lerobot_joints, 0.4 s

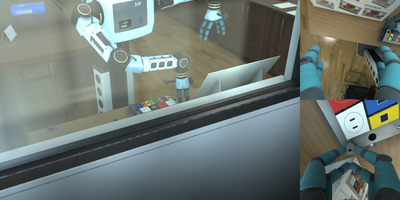R joints 52 -5 -86 72 -130 80 111, 384 120 63, 4 7 -100, -83 56 0, 14, tips 18 -15 130, 19 15 131, -19 6 127, -19 -6 127. L joints 118 98 -103 133 -83 103 -54, 322 361 337, 0 0 -100, 0 -100 0, 112, tips 19 66 131, 19 -66 131, -19 -66 131, -19 66 131. Torso joints 787. Base. Camera 1538 -896 966, -71 49 -51, 59 81 -3
{"right_j1.pos": 51.8, "right_j2.pos": -4.6, "right_j3.pos": -86.3, "right_j4.pos": 72.0, "right_j5.pos": -130.0, "right_j6.pos": 79.9, "right_j7.pos": 111.3, "right_grip.pos": 12, "right_thumb_x.pos": 18.5, "right_thumb_y.pos": -14.5, "right_thumb_z.pos": 130.5, "right_index_x.pos": 18.6, "right_index_y.pos": 15.3, "right_index_z.pos": 130.7, "right_middle_x.pos": -18.6, "right_middle_y.pos": 5.7, "right_middle_z.pos": 127.0, "right_ring_x.pos": -18.6, "right_ring_y.pos": -5.6, "right_ring_z.pos": 127.1, "left_j1.pos": 117.6, "left_j2.pos": 97.7, "left_j3.pos": -102.7, "left_j4.pos": 132.7, "left_j5.pos": -82.5, "left_j6.pos": 103.1, "left_j7.pos": -53.8, "left_grip.pos": 100, "left_thumb_x.pos": 18.6, "left_thumb_y.pos": 66.1, "left_thumb_z.pos": 131.0, "left_index_x.pos": 18.6, "left_index_y.pos": -66.1, "left_index_z.pos": 131.1, "left_middle_x.pos": -18.6, "left_middle_y.pos": -66.1, "left_middle_z.pos": 131.0, "left_ring_x.pos": -18.6, "left_ring_y.pos": 66.1, "left_ring_z.pos": 131.0, "t1.pos": 787.4, "forward.pos": 0.0, "left.pos": 0.0, "turn_left.pos": 0.0}

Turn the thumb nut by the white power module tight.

{"right_j1.pos": 45.8, "right_j2.pos": -5.4, "right_j3.pos": -79.0, "right_j4.pos": 72.0, "right_j5.pos": -140.9, "right_j6.pos": 87.1, "right_j7.pos": 163.5, "right_grip.pos": 0, "right_thumb_x.pos": 18.6, "right_thumb_y.pos": 0.2, "right_thumb_z.pos": 124.1, "right_index_x.pos": 18.6, "right_index_y.pos": -7.3, "right_index_z.pos": 119.9, "right_middle_x.pos": -18.6, "right_middle_y.pos": -5.4, "right_middle_z.pos": 121.1, "right_ring_x.pos": -18.6, "right_ring_y.pos": 5.4, "right_ring_z.pos": 121.0, "left_j1.pos": 117.6, "left_j2.pos": 97.7, "left_j3.pos": -102.7, "left_j4.pos": 132.7, "left_j5.pos": -82.6, "left_j6.pos": 103.1, "left_j7.pos": -53.8, "left_grip.pos": 100, "left_thumb_x.pos": 18.6, "left_thumb_y.pos": 66.1, "left_thumb_z.pos": 131.0, "left_index_x.pos": 18.6, "left_index_y.pos": -66.1, "left_index_z.pos": 131.1, "left_middle_x.pos": -18.6, "left_middle_y.pos": -66.1, "left_middle_z.pos": 131.1, "left_ring_x.pos": -18.6, "left_ring_y.pos": 66.1, "left_ring_z.pos": 131.0, "t1.pos": 787.5, "forward.pos": 0.1, "left.pos": 0.1, "turn_left.pos": 0.0}
